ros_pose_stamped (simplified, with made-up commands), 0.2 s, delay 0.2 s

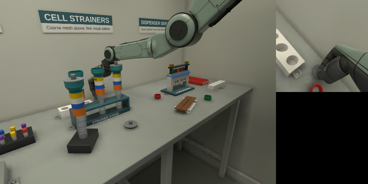R 633 502 29, 0 0 -100, 74 67 0, 0, tips 20 44 149, 21 71 150, 8 52 88, -13 48 78. Base. Camera -181 452 320, 92 -20 -33, -22 -98 -3
pose: {position: {x: 0.6326, y: 0.5024, z: 0.0290}, orientation: {x: -0.406, y: -0.914, z: 0.000, w: 0.000}}
gripper: {position: 0.0000}
thumb: {thumb_x: 0.0196, thumb_y: 0.0437, thumb_z: 0.1485}
index: {index_x: 0.0214, index_y: 0.0713, index_z: 0.1496}
middle: {middle_x: 0.0079, middle_y: 0.0523, middle_z: 0.0877}
ring: {ring_x: -0.0133, ring_y: 0.0482, ring_z: 0.0779}
base: {forward: 0.0000, left: 0.0000, turn_left: 0.000}

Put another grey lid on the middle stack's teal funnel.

pose: {position: {x: 0.6309, y: 0.5022, z: 0.0464}, orientation: {x: -0.408, y: -0.913, z: 0.000, w: 0.000}}
thumb: {thumb_x: 0.0205, thumb_y: 0.0565, thumb_z: 0.1445}
index: {index_x: 0.0233, index_y: 0.0591, index_z: 0.1464}
middle: {middle_x: 0.0079, middle_y: 0.0523, middle_z: 0.0815}
ring: {ring_x: -0.0133, ring_y: 0.0482, ring_z: 0.0731}
